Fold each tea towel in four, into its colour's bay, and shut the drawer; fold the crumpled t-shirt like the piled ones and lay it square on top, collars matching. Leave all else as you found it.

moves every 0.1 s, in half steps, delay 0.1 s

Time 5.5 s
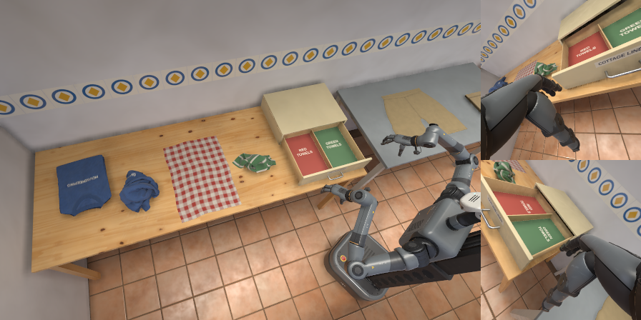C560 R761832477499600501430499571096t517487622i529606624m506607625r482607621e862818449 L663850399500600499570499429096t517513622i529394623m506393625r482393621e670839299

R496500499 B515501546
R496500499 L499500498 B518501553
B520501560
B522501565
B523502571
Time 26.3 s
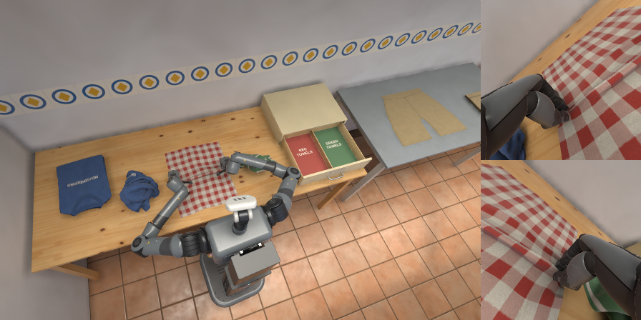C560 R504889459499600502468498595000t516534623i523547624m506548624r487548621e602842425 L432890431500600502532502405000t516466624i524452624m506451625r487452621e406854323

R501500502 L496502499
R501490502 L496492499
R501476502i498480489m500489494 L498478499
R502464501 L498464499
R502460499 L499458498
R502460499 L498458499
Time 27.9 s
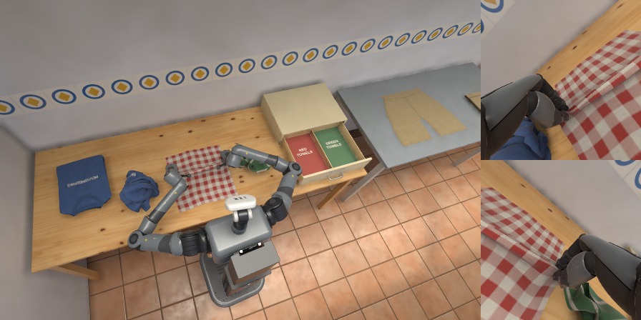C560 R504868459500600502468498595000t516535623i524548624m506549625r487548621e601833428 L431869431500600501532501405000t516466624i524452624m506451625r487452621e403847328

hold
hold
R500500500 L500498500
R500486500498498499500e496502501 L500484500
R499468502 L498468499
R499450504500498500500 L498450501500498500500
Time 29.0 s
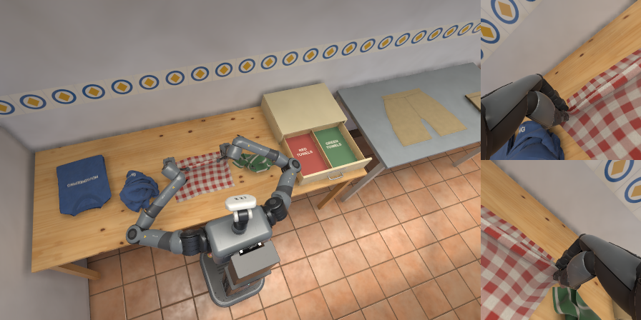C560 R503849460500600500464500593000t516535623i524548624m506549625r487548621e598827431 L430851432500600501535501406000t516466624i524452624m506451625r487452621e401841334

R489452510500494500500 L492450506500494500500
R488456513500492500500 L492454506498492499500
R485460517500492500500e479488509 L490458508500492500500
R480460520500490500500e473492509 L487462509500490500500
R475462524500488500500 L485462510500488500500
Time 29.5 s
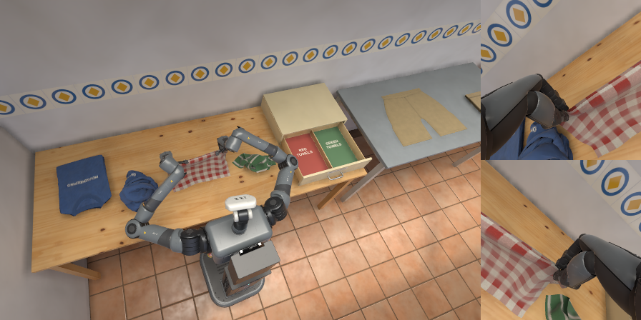C560 R499837464500600500458501591000t516535623i524548624m506549625r487548621e593822434 L428838434500600500541500409000t516466624i524452624m506451625r487452621e401835340

R471464530500490500500 L483462510500488500500
R468466533500490500500 L480464511500490500500
R464466536502488501500 L478466513500490500500
R460468541502488501500 L476470514500490500500
R457472544500490500500 L476472514500488500500
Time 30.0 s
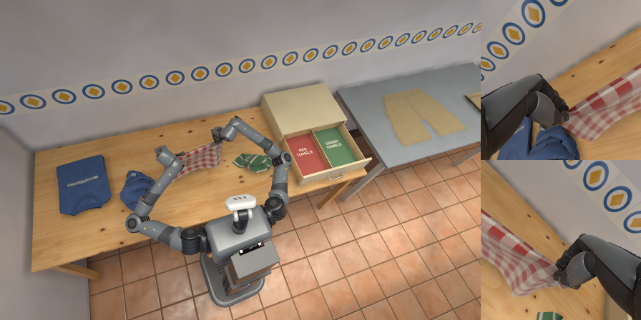C560 R491827472501600500449501586000t516535623i524548624m506549625r487548621e583818436 L423829437500600500550500414000t516466624i524452624m506451625r487452621e401830346

R455474546500490500500 L473474516500488500500
R452476549501490502500 L471476515502490501500e498472508
R449480553501488502500 L469478517502490501500e494464498
R447484552502490501500 L469480517500490500500e497466503
R455488544502492501500 L474486514500490500500e502484509
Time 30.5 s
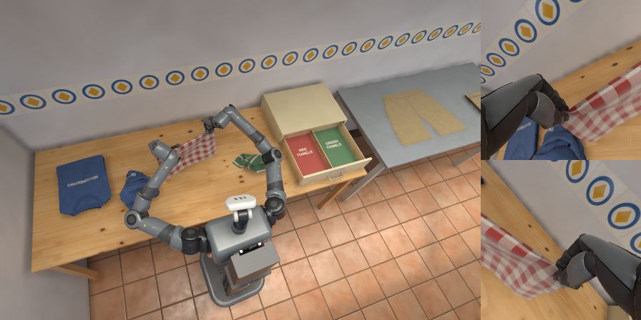C560 R478821486501600499440501580000t516535623i524548624m506549625r487548621e568812438 L415822442500600500559500419000t516466624i524452624m506451625r487452621e401823349

R466494534502494501500 L478494511e502496507
R482496520 L488496505502496501500
L498498501
hold
hold
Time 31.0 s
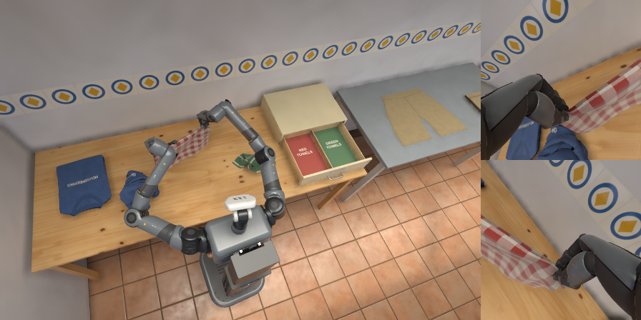C560 R472820492501600500437501578000t516535623i524548624m506549625r487548621e558809437 L411821444500600501563501422000t516466624i524452624m506451625r487452621e402821351

hold
hold
hold
hold
hold
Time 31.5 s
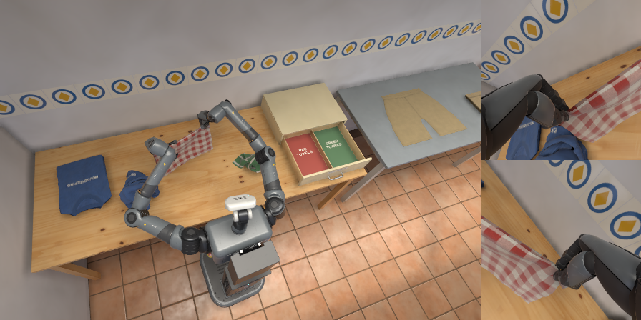C560 R472820492501600500438500578000t516535623i524548624m506549625r487548621e559809437 L411821444500600501563501422000t516466624i524452624m506451625r487452621e402821351

hold
hold
hold
hold
hold
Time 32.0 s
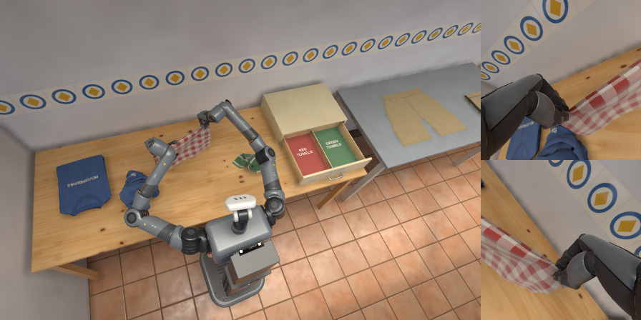C560 R472820492501600500438500578000t516535623i524548624m506549625r487548621e559809437 L411821444500600501563501422000t516466624i524452624m506451625r487452621e402821351

hold
hold
hold
hold
hold
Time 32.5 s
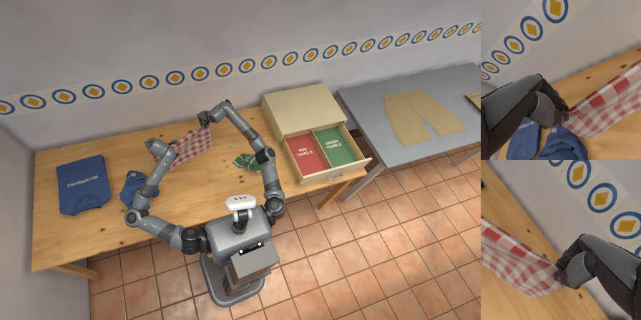C560 R472820492501600500438500578000t516535623i524548624m506549625r487548621e559809437 L411821444500600501563501422000t516466624i524452624m506451625r487452621e402821351

hold
hold
hold
hold
hold
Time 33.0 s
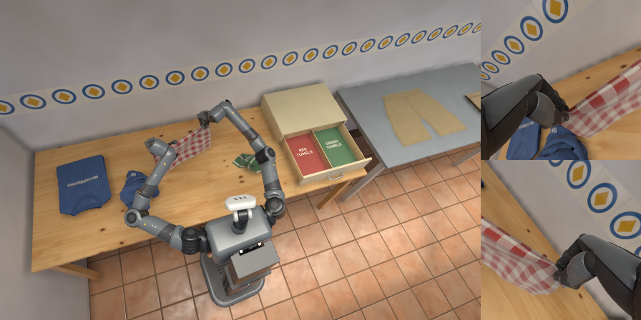C560 R472820492501600500438500578000t516535623i524548624m506549625r487548621e559809437 L411821444500600501563501422000t516466624i524452624m506451625r487452621e402821351

hold
hold
hold
hold
hold
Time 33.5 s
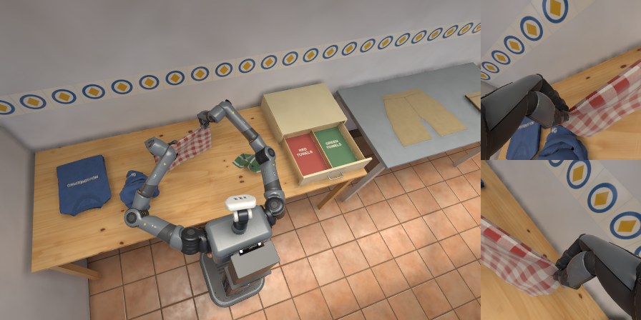C560 R472820492501600500438500578000t516535623i524548624m506549625r487548621e559809437 L411821444500600501563501422000t516466624i524452624m506451625r487452621e402821351

hold
hold
hold
hold
hold
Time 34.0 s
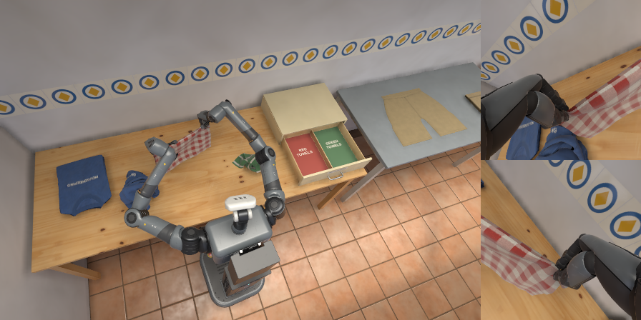C560 R472820492501600500438500578000t516535623i524548624m506549625r487548621e559809437 L411821444500600501563501422000t516466624i524452624m506451625r487452621e402821351

hold
hold
hold
hold
hold
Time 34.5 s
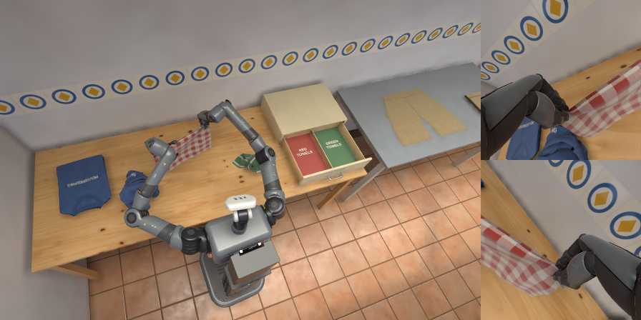C560 R472820492501600500438500578000t516535623i524548624m506549625r487548621e559809437 L411821444500600501563501422000t516466624i524452624m506451625r487452621e402821351

hold
hold
hold
hold
hold
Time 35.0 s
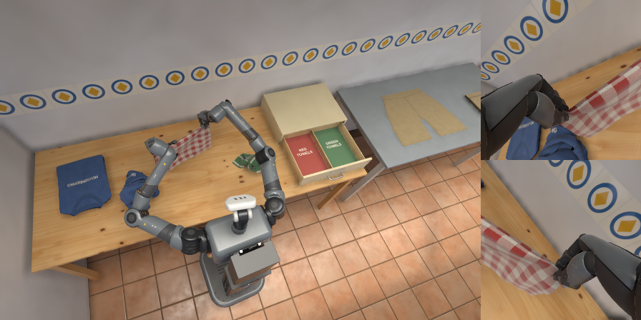C560 R472820492501600500438500578000t516535623i524548624m506549625r487548621e559809437 L411821444500600501563501422000t516466624i524452624m506451625r487452621e402821351

hold
hold
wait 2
L501502498
R505510497 L505510495
R510522492501498502500 L511522490499500502500
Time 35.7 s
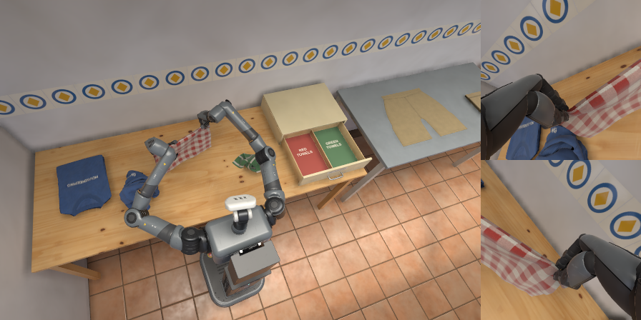C560 R472820492501600500438500578000t516535623i524548624m506549625r487548621e559809437 L411821444500600501563501422000t516466624i524452624m506451625r487452621e401821350

R518534486503498505500 L518534486501500502500
R524542481503500505500 L522540481503500503500
R525544478503500503500 L523542475503500503500
R523540475503500503500 L524540473503500503500
R524538471503500503500e542538497 L524540471
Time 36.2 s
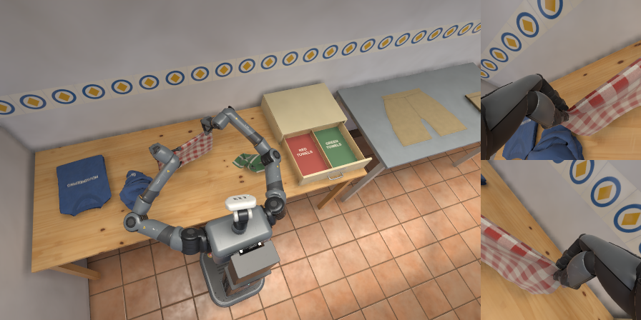C560 R476829488498600503437497578000t516535623i524548624m506549625r487548621e569817438 L416830440498600503562503422000t516466624i524452624m506451625r487452621e400826345

R527538468 L527538470501500502500
R527538468501500502500 L527536468501500502500
R528536466 L526536465501500502500
R528534466501500502500 L526536465503500503500
R528534466503500503500 L526538465e497510466
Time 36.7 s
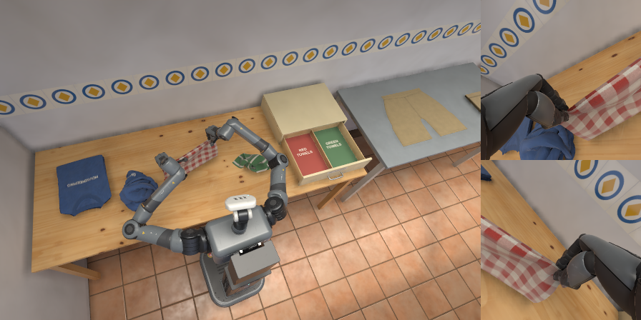C560 R483839480495600505437493578000t516535623i524548624m506549625r487548621e581825436 L423840431495600505562507422000t516466624i524452624m506451625r487452621e399831337

R527536468 L525538467501500502500e498506470
R525538469502500501500 L525538469
R525540469502500501500 L525540469502500501500
R525540469501500502500 L525540469502500501500
R525538469501500502500 L527540470501502502500e506526477
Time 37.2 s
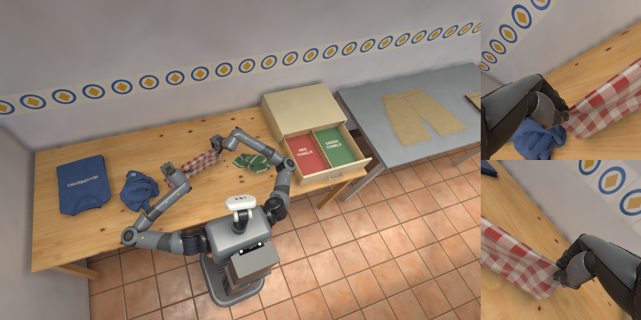C560 R490850471493599508437490577000t516535623i524548624m506549625r487548621e592831432 L429851423493600507562510422000t516466624i524452624m506451625r487452621e398834329

R527538470501500502500 L526538472503502503500e534594490
R524538471 L526538474e578666504
R524538471502500501500 L522540473501500502500e613682503
R524538471502500501500 L520542470501498502500e628654493
R525540469501500502500 L523542469501498502500e633622482
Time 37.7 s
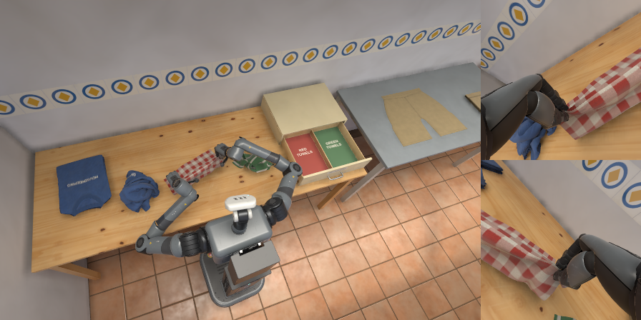C560 R496860464492599510438487577000t516535623i524548624m506549625r487548621e602834427 L436861415492599510561513422000t516466624i524452624m506451625r487452621e413863326

R524540471 L525542469e632594471
R522540471502500501500 L524542471501500504500e626568461
R522542471502500501500 L522542473e621550451
R522542471501500502500e530514473 L522542473501500502500e612534445
R524542473501500502500 L522544471501500502500e601520438
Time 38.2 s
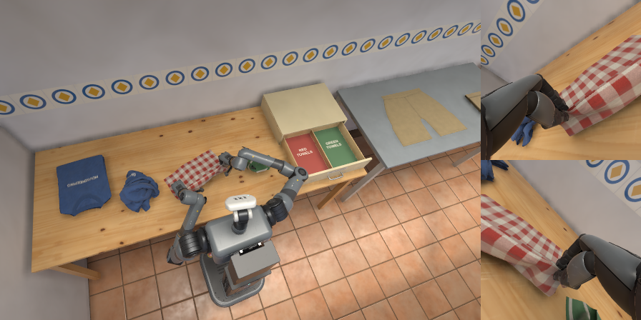C560 R502871456490599512438484577000t516535623i524548624m506549625r487548621e611837421 L442872407490599512561515423000t516466624i524452624m506451625r487452621e447887317

R524542473 L522542471503500503500e588506434
R522540473502500501500 L522542473e566494433
R520540472 L521542475e540488434
R518536478 L516536477e516486446
R512528485 L512528485e490486458
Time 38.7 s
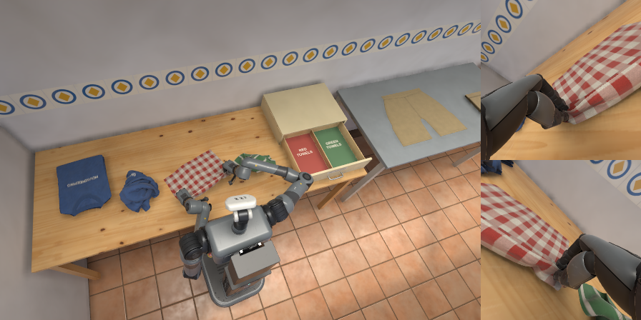C560 R508882448489598514438482576000t516535623i524548624m506549625r487548621e618839414 L448884400489598513561517423000t516466624i524452624m506451625r487452621e468888299

R506516491 L506516491e483490477
L501506496
hold
hold
Rt505533484i498481490m500490494r500501500 Lt505464483i498519490m500511493r500499500
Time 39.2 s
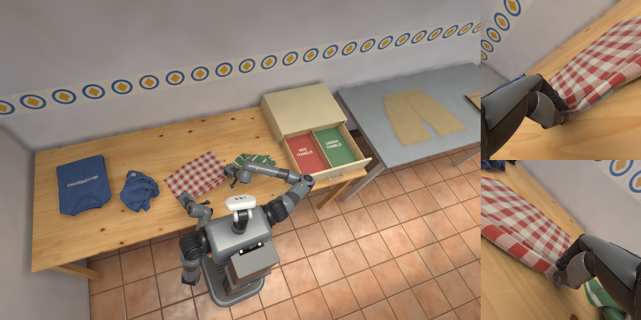C560 R510886446489598513438483576000t516535623i524548624m506549625r487548621e620840412 L450887397489598513561517423000t516466624i524452624m506451625r487452621e466886293

Rt503519492i500495497m500501498r499509501 Lt503479492i500503498m500499497r499492501
Rt501497499i501515501m500515500r499516501 Lt501502499i501484502m500485501r499484501
Rt501486500i502524501m500526502r498523500 Lt500514500i502477500m500481500r498481500
Rt501481501i502523500m500522500r498519500 Lt500518500i502478499m500484499r498481500
Rt500485501m500513499r499511499 Lt500514501m500487499r499489499
R500500500t500494501i500505500m500503499 L500500500t500505500i500495500m500493500r499494499
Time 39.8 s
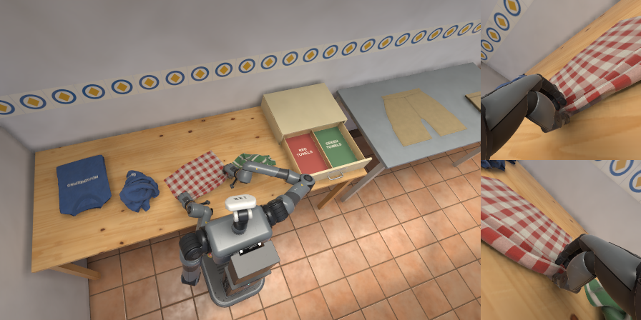C560 R510886446489598513438483576027t517526623i525568625m506571626r485569621e620840412 L450887397489598513561517423026t517475624i525432625m506433625r486433622e466886293

Rm500499500 Lm500497500
Rt500501500i500499500
Rm500499500 Li500501500
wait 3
R500492500e501492498 L500494500e499494502
R500478500e501478498 L500480500e499480502
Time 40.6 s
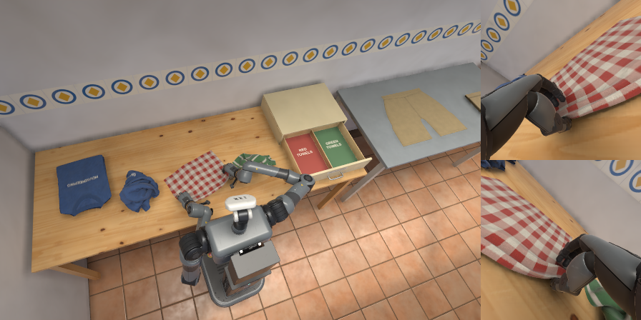C560 R510886446489598513438483576036t517521623i526573625m506573625r485573621e620840412 L450887397489598513561517423036t517480624i526427625m506427624r485427621e466886293

R500462500e500464500 L500462500e499466504
R500452500e500456500 L500450500e500460506
R500450500e500454500 L500450500e500460506
R500456500e500456500 L500456500e501460504
R500460500e500460500 L500460500e500460500
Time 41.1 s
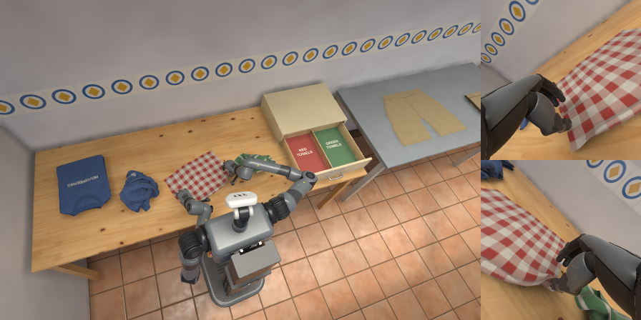C560 R510875446489598514438482576036t517521623i526573625m506573625r485573621e620830413 L450876398489598513561517423036t517480624i526427625m506427624r485427621e466878295

R500460500e500460500 L500460500e500458500
R501464498e501460498 L500464500e499458496
R501476498e501466496 L501474498e501458490
R500490500 Le500476492
hold
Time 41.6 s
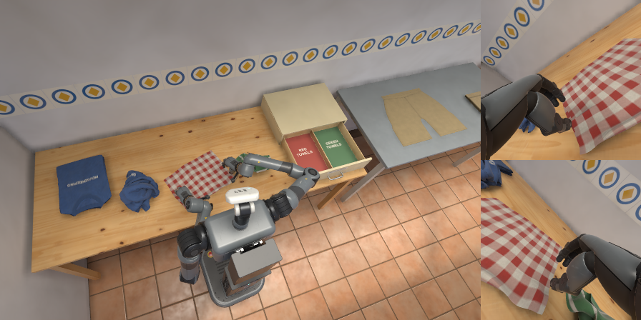C560 R510866446489598513438483576036t517521623i526573625m506573625r485573621e620820412 L450867397489598513561517423036t517480624i526427625m506427624r485427621e466867294

hold
hold
hold
R499490498498504499500 L493490512498504499500
R497480495496510499500 L483482524495508497500
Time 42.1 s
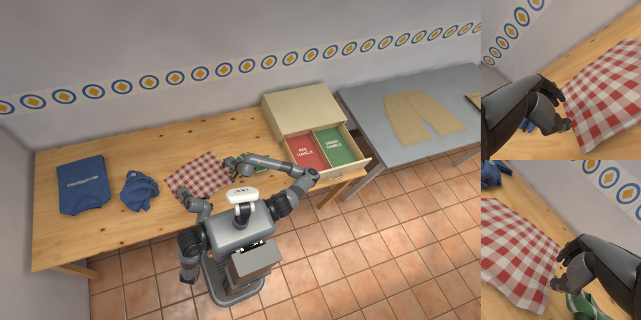C560 R510866446489599513438483577036t517521623i526573625m506573625r485573621e620820412 L450867398489599513561517423036t517480624i526427625m506427624r485427621e466866293

R493472494493514496500 L473474538493512494500
R490466491491516494500 L469466546493516494500e467512584
R490462489491518494500 L468462549491518495500e451506592
R490462489493520494500 L470460550491518495500e439496589
R491464487493520494500 L474460551493518496500e446490587
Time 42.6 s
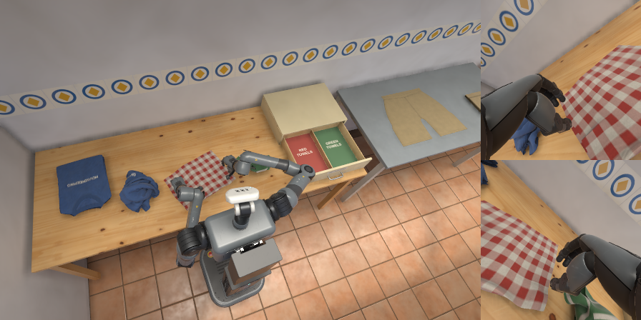C560 R508858444494600508450490586036t517521623i526573625m506573625r485573621e614820417 L443859409495600507550509414036t517480624i526427625m506427624r485427621e459870313

R489464487493522494500 L478460552495522497500e459486582
R489464487493526496500 L482460551495526497500
R489464487494530498500 L482460551496530499500
R490464485496532499500e446490531 L482460551496530499500
R490466485497530497500e446476533 L481462549496530499500
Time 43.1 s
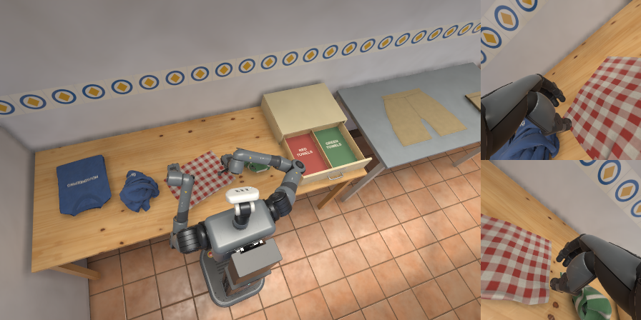C560 R506848440498600503472497596036t517521623i526573625m506573625r485573621e602822425 L437849423499600502529502404036t517480624i526427625m506427624r485427621e448865335

R491472487497524497500e454474527 L485468541498524499500
R492480490496518499500e466476520 L490476530498518499500
R495488495498510499500e480488511 L496486515498510499500
L498494506
L500498500
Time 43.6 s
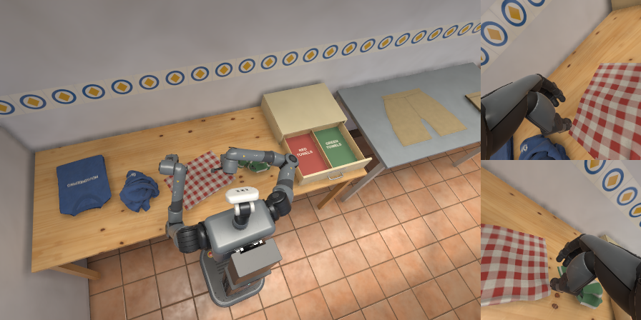C560 R503843437500600500489500599036t517521623i526573625m506573625r485573621e592816431 L435843431500600499512499401036t517480624i526427625m506427624r485427621e442859348

R502500499500500500500
R501500498500502500500t500497500i500503500m500503500r500503500 L500500500502500501500t500503500i500497500m500497500r500497500
R497502495500508500500t500491500i501509500m500509500r499508500 L502504507502506501500t500508500i501492500m500491500r499491500
R493506488500514500500t500488500i501512500m500512500r499512500e477490508 L505506514500514500500t500511500i501489500m500488500r499488500
R489512480500522500500i501509500r499509500e465484514 L506510522500522500500t500509500i501491500r499491500
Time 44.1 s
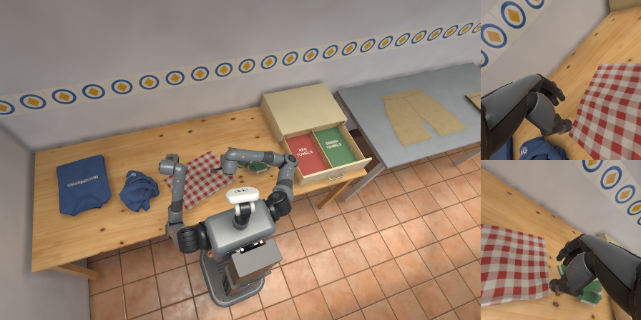C560 R503843436499600500493500600046t517516623i526578625m506578625r485578621e591817431 L435843432500600500509500400046t517484624i526422625m506422624r485422621e442859348

R485516477498528499500e456468519 L509516527500528500500
R484520475498530499500e451448522 L513520528500532500500
R484520475501530498500e445438521 L513520528500532500500
R485524477501530498500e444440516 L513524528502530499500
R483526477498530499500e442454509 L515526529502530499500
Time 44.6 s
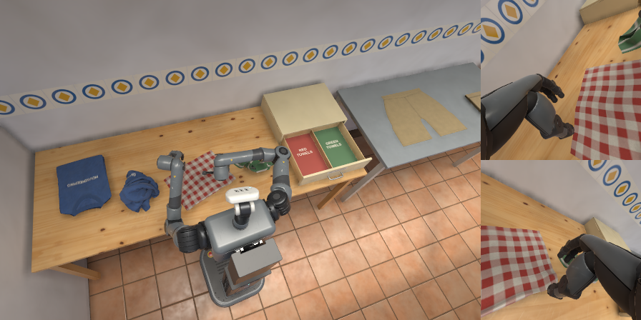C560 R499848430500600500519499598060t517509623i527585625m506585625r484585621e579806436 L438848439500600500482500402059t517491624i527415625m506415624r484415621e441857350

R481528478498530499500e441466505 L516528527500532500500
R481528478500530500500e440476501 L518528527500532500500
R478530480500532500500e440482499 L518532527500530500500
R475532477500532500500e438494494 L519534530502530501500
R471536476500530500500e435502489 L523538531502530501500
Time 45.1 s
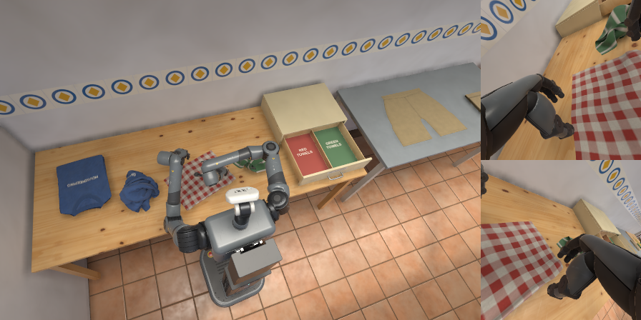C560 R494856424500600500546500589060t517509623i527585625m506585625r484585621e563797437 L443856447500600500454500411059t517491624i527415625m506415624r484415621e440856353

R467542475501530498500e431500486 L527542532501530498500
R467546475501530498500e430502481 L529546532501530498500
R469548477502530501500e433498478 L527550532502530499500
R474552483502530501500e442500478 L522554525502530501500
R483556487500528500500e450498478 L516556517502530501500e493492512
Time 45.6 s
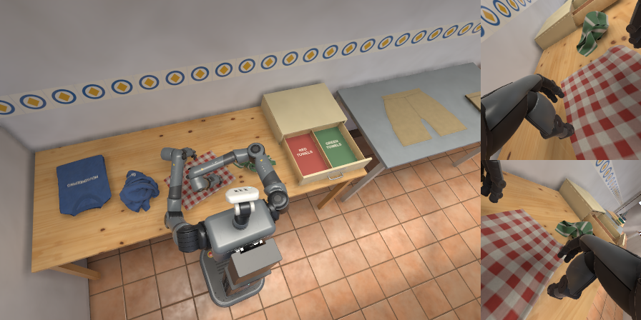C560 R485868418501600501570498572060t517509623i527585625m506585625r484585621e545797433 L450868455501600501431502428059t517491624i527415625m506415624r484415621e440852358

R491558494500520500500e461496483 L508560508500520500500e491498502
R497558497500510500500e471492486 L501560502500510500500
R501552498e474492487 L501556498
R502542501e478496488 L500542500
R502522501e488500493 L500522500
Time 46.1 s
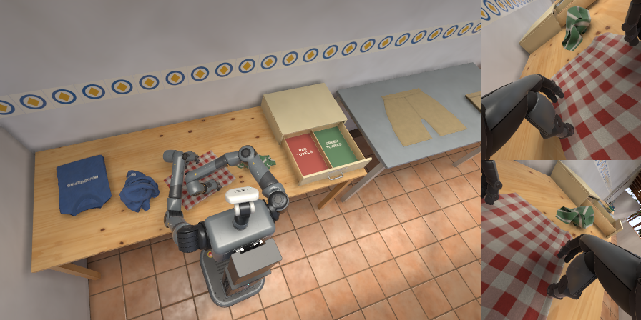C560 R483883417502600502578498562060t517509623i527585625m506585625r484585621e534796429 L451884457501600501422501438059t517491624i527415625m506415624r484415621e440853359

R500506500e495500497
hold
hold
R500502500 L500502500
R502510501 L499512498
R502518501 L497520497
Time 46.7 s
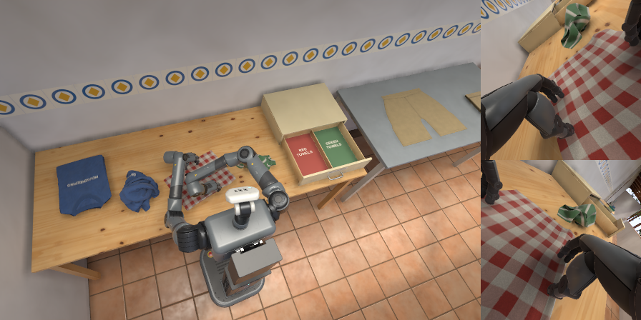C560 R483885417501600501578498562060t517509623i527585625m506585625r484585621e533796428 L451886457501600501422501437059t517491624i527415625m506415624r484415621e440852358

R502516501 L499518498
R500510500 L500510500
R500506500 L500508500
R502506501 L500508500
R502506501 L500508500
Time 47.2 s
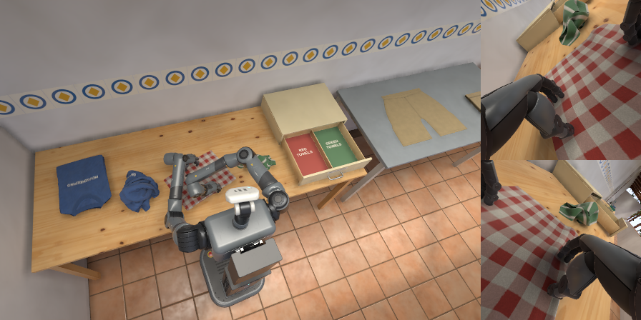C560 R483888417502600501578498563060t517509623i527585625m506585625r484585621e532798427 L451890457501600501422501437059t517491624i527415625m506415624r484415621e441853357

R500508500 L500510500
hold
R500506500
Lt501500500
Rm500499500
Li500499500
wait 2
Rt500506500i500495500m500495500r500495500 Lt501494500i500505500m500505500r500505500
hold
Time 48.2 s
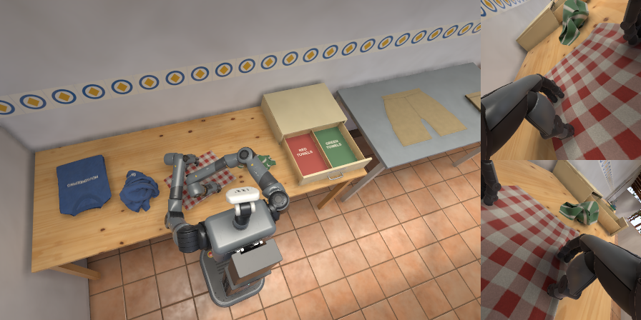C560 R484889417501600501578499562060t517508623i527585625m506585625r484585621e532798427 L451890457501600501422501437060t516492623i527416625m506415624r484415621e441853357

Ri500495500m500495500r500495500 L500508500t500494500r500505500
R501508502t500506500i500495500m500495500r500495500 Lt500494500i500505500m500505500r500505500
Ri500495500m500495500r500495500 Li500505500m500505500r500505500
R501506502i500495500m500495500r500495500 Lt500495500i500505500r500505500
Rt500506500i500495500m500495500r500495500 Lt501495500i500505500m500504500r500505500
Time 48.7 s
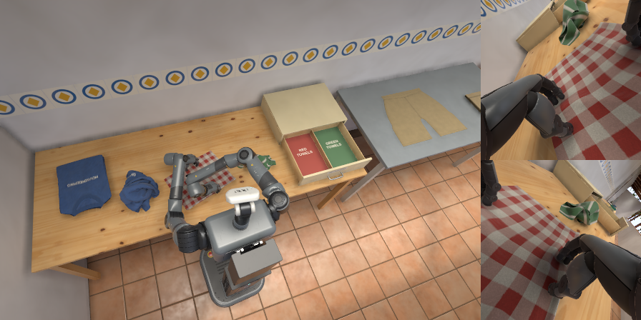C560 R483889417501600501578499563051t517511623i526578625m506579625r485577621e532798427 L451890457501600501422501437050t516488623i527420625m506422624r485423621e441853357

Ri500495500m500495500r500495500 L498510499i500505500m500504500r500505500
Ri500495500m500495500r500495500 Lt501495500i500505500m500504500r500505500
R502508501t500506500i500495500m500495500r500495500 Lt501495500i500505500m500504500r500505500
Ri500495500m500495500r500495500 Li500505500m500504500r500505500
Rt500506500i499495500m500495500r500495500 Lt500495500i500505500m500504500r500505500
